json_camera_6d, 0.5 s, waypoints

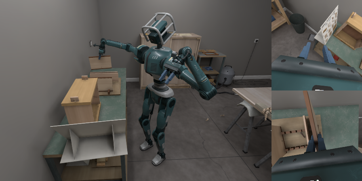R -430 -384 1753, -35 75 56, -15 -64 75, 10. L 167 -59 877, -60 80 0, -54 -40 74, 42. Base. Camera 840, 0 -87 -49
{"right": {"position": [-0.430, -0.384, 1.753], "rotation": [-0.925, -0.175, -0.338, -0.154, -0.639, 0.753], "gripper": 0.010}, "left": {"position": [0.167, -0.059, 0.877], "rotation": [-0.592, -0.445, -0.672, -0.536, -0.405, 0.741], "gripper": 0.042}, "base": [0.000, 0.000, 0.000]}

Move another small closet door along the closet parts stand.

{"right": {"position": [-0.415, -0.327, 1.656], "rotation": [-0.945, -0.237, -0.225, -0.077, -0.509, 0.857], "gripper": 0.000}, "left": {"position": [0.167, -0.059, 0.877], "rotation": [-0.592, -0.445, -0.672, -0.536, -0.405, 0.740], "gripper": 0.042}, "base": [0.000, 0.000, 0.001]}
